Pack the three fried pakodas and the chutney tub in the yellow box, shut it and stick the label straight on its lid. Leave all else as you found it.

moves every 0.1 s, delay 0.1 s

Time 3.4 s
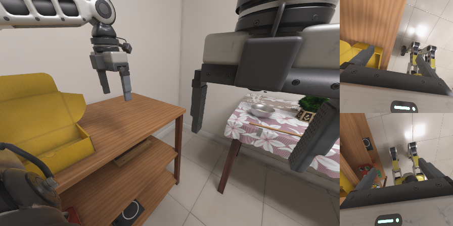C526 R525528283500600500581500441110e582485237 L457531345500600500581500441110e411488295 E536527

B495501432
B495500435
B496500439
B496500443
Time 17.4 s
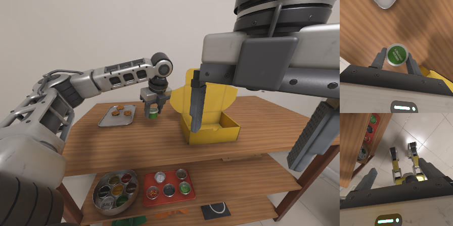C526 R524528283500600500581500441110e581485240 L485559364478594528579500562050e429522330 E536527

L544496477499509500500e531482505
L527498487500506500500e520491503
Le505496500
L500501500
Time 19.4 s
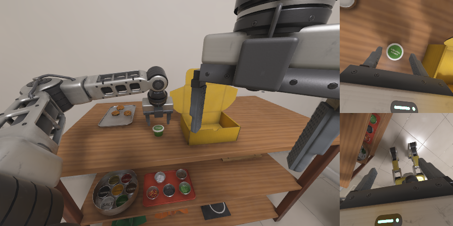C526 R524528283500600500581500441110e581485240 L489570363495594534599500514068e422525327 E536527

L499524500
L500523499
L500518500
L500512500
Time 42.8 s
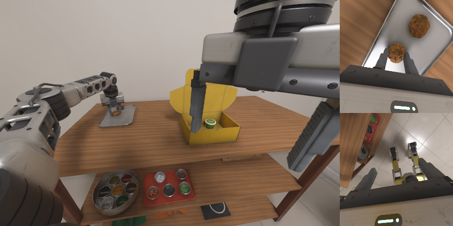C526 R524528283500600500581500441110e581485240 L421580409488597522588500547039e418531325 E536527

L500483500
L501480500
L500482500
L500489500
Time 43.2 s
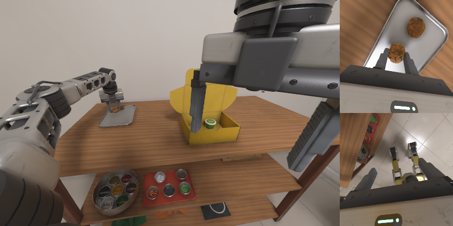C526 R524528283500600500581500441110e581485240 L421573409488597523588500547039e419528325 E536527

L500496500
hold
hold
L506491498
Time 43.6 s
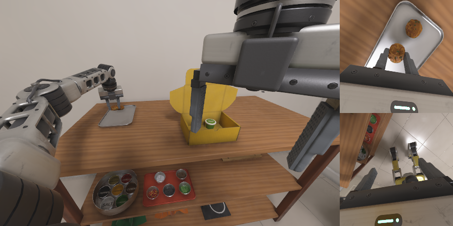C526 R524528283500600500581500441110e581485240 L421571409488597522588500547039e419528325 E536527

L514481495
L526476490e498490496
L536477484
L543479478
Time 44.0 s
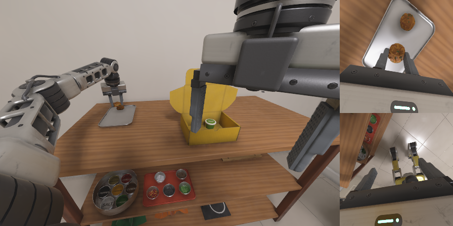C526 R524528283500600500581500441110e581485240 L431562405488597523588500547039e418525324 E536527

L545482475
L545485472
L544487470
L544489468e502494500
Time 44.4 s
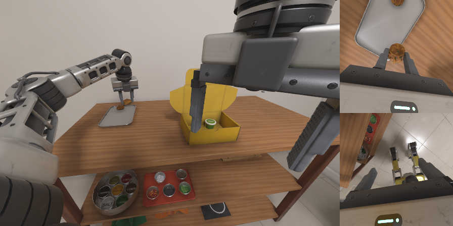C526 R524528283500600500581500441110e581485240 L448556394487596523588500547039e417524324 E536527

L544491467e505491501
L544493467
L544495467
L546497468
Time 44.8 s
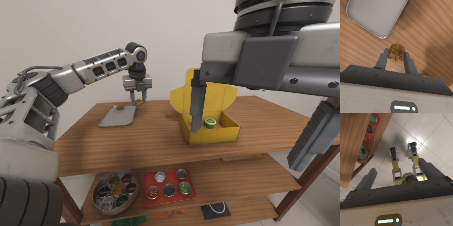C526 R524527283500600500581500441110e581485240 L469551378487596523588500547039e421520325 E536527

L547498470
L548500473
L549502476e530488510
L551504479e533488509
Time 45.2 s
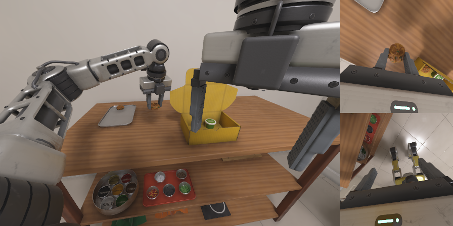C526 R524527283500600500581500442110e581485240 L490551366487597523588500547039e432516329 E536527

L552505482e539490509
L553508487e543494508
L554509491e546495506
R500500500 L554510494
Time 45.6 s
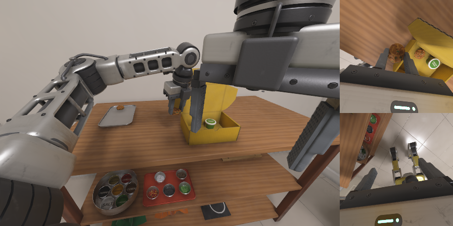C526 R524527283500600500581500441110e581485240 L513554360487597523588501547039e451513333 E536527

L553511497
L553513500
L553515503
L552518505
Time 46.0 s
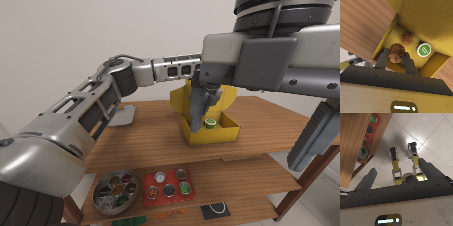C526 R524528283500600500581500441110e581485240 L534559359487597522588501548039e467514333 E536527

L548522506
L536527506
L523531505e524513492
L510529504e510512498
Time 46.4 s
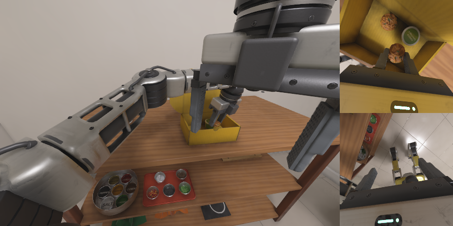C526 R524528283500600500581500441110e581485240 L553572362487597522588501548039e491521327 E536527

L503524502
L500518501
L499513500
L500506500
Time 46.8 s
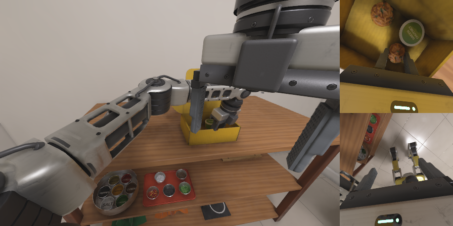C526 R524528283500600500581500441110e581485240 L553580362488597522588500547039e492525328 E536527

L500502501500500500515
hold
hold
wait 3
L500488500
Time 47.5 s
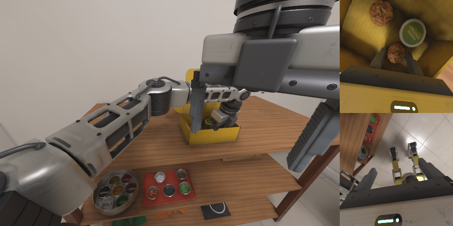C526 R524528283500600500581500441110e581485240 L553581362488597523588500547054e491526328 E536527

L499475499
L495464498501500500500
L488460497
L472465493502501500500e469477508
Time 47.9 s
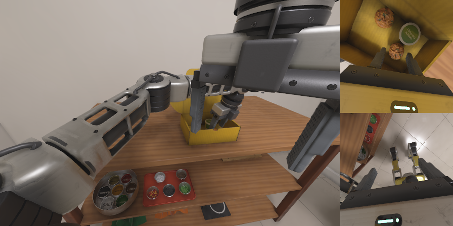C526 R524528283500600500581500441110e581485240 L552569362488596523588500547054e489519328 E536527

L457475490502501501500e451478511
L447482490502501501500e445487512
L446486492502501502500e444492508
L445488495503502502500
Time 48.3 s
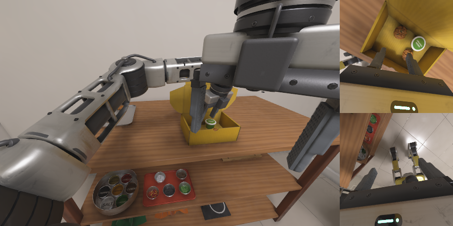C526 R524528283500600500581500442110e581485240 L533558358488595527589499546054e466512332 E536527

L444490498503502502500
L444491502502502501500
L444492507502502501503
L446493512502502502500
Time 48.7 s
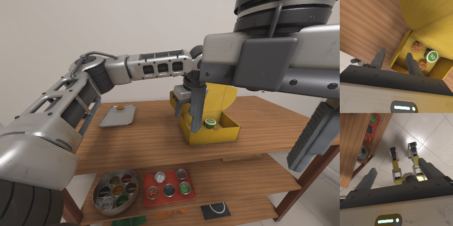C526 R524528283500600500581500441110e581485240 L509554358487594532590498543054e443513332 E536527

L447493518503502502500e456507489
L449494524503502502500e461508488
L452496529503502502503e465511488
L456498534503503502500e472511489
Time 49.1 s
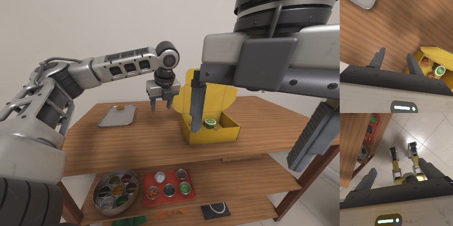C526 R524528283500600500581500441110e581485240 L487551367486592536592498540060e425518327 E536527

L458498538503503501500
L461499541503503501500
L463500543504504502504
L465501544504504502500
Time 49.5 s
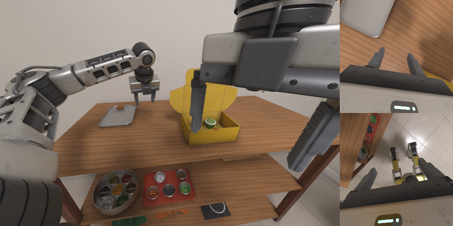C526 R524528283500600500581500441110e581485240 L469550383487590541594498535064e418522323 E536527

L465503544504504501500
L465504544504504501500
L465506544504505502504e501500501
L464507542504505502500
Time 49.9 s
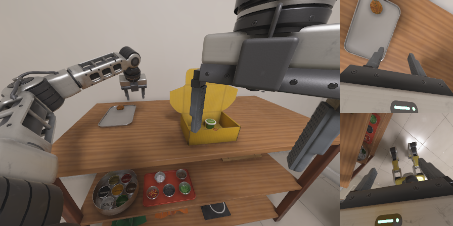C526 R524528283500600500581500441110e581485240 L455551400487588545595498530064e417524323 E536527

L462508540504505501500
L460512538504505501500
L459514535505505501500
L460517529505505501500
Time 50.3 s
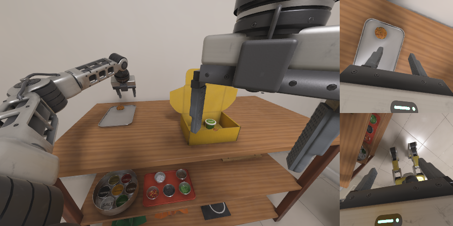C526 R524528283500600500581500441110e581485240 L436556419489585551598499522068e418526325 E536527

L462520523504505501500
L472521516503504501500
L484519509503503501500
L493511504
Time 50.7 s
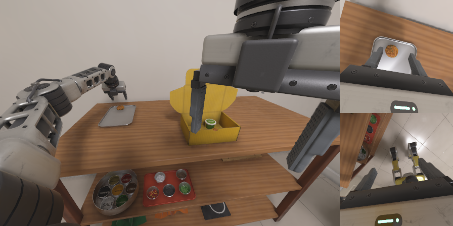C526 R524528283500600500581500441110e581485240 L422565428492583556599500515068e419529325 E536527

hold
L501500500
hold
L500502500500500500496
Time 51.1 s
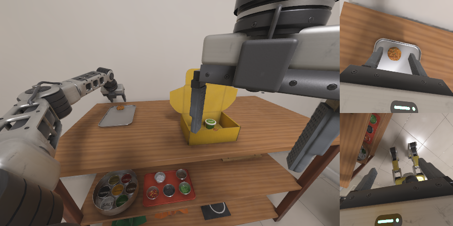C526 R524528283500600500581500441110e581485240 L421567428492582557599500514068e418530325 E536527

L500509502
L500518504
L500523503
L500523501
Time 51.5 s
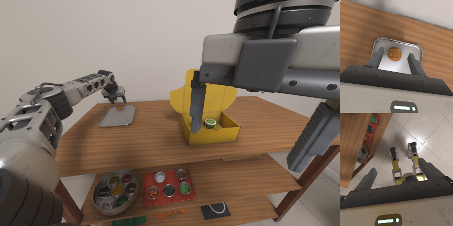C526 R524528283500600500581500441110e581485240 L420572429492582557599500514064e419532326 E536527

L500518500e500503501
L500513500e501500502
L501506500
hold
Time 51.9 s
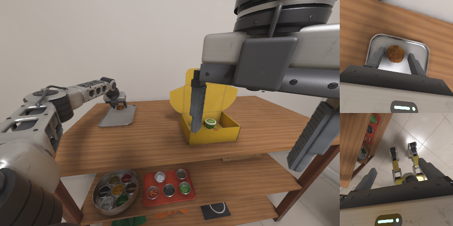C526 R524527283500600500581500441110e581485240 L420578429492582557599500514064e419532326 E536527

L500500500
L500500500500500500476
hold
hold
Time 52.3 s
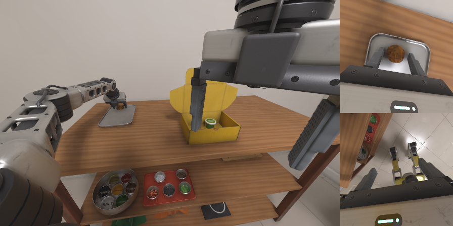C526 R524527283500600500581500442110e581485240 L421579429492582557599500514040e419532326 E536527

hold
L500499500
L500491500
L500483500
L500479500
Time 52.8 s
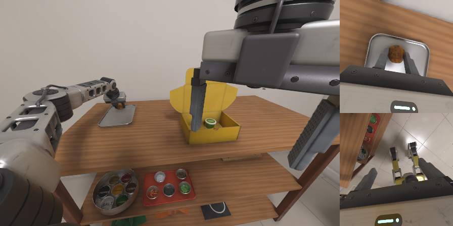C526 R524527283500600500581500442110e581485240 L421576429492582557599500514040e419531326 E536527

L500482500
L500489500
hold
hold
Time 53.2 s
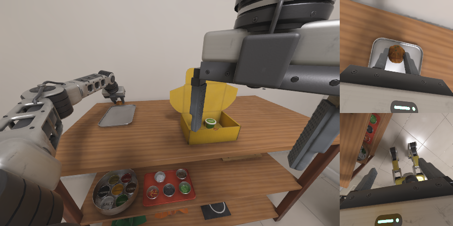C526 R524527283500600500581500441110e581485240 L421570429492582557599500514040e420529326 E536527

hold
L506492498499500500500
L515485495498500500500
L529483489498499500500
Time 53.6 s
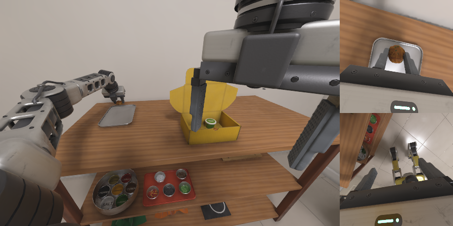C527 R524527283500600500581500441110e581485240 L422568429492582556599500514040e420528326 E536527

L538485482497499500500
L542487475497500499500
L543489471497500499500
L542490468497500499500e494494496
